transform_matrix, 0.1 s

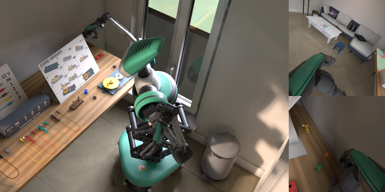R 390 -663 119, 10 8 -99, 98 -18 8, 22, tips 17 21 106, 17 73 108, 7 43 74, -10 40 66, -21 39 59. L 222 502 349, 85 -1 -53, 8 -99 15, 96, tips 15 12 123, 21 -106 124, 4 -106 125, -13 -107 122, -28 -104 102. Base. Camera 460 1377 1613, -18 -67 -72, -98 18 8
right matrix: 0.170 0.981 0.096 0.390 0.981 -0.177 0.075 -0.663 0.091 0.081 -0.993 0.119; gripper: 0.022; thumb: 0.017 0.021 0.106; index: 0.017 0.073 0.108; middle: 0.007 0.043 0.074; ring: -0.010 0.040 0.066; little: -0.021 0.039 0.059
left matrix: 0.525 0.080 0.847 0.222 0.171 -0.985 -0.013 0.502 0.834 0.152 -0.531 0.349; gripper: 0.096; thumb: 0.015 0.012 0.123; index: 0.021 -0.106 0.124; middle: 0.004 -0.106 0.125; ring: -0.013 -0.107 0.122; little: -0.028 -0.104 0.102
base: 0.000 0.000 0.000

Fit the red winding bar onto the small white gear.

right matrix: 0.413 0.907 0.084 0.365 0.906 -0.418 0.062 -0.636 0.091 0.050 -0.995 0.095; gripper: 0.024; thumb: 0.017 0.020 0.107; index: 0.017 0.074 0.108; middle: 0.006 0.043 0.075
left matrix: 0.525 0.080 0.848 0.221 0.171 -0.985 -0.013 0.502 0.834 0.152 -0.531 0.349
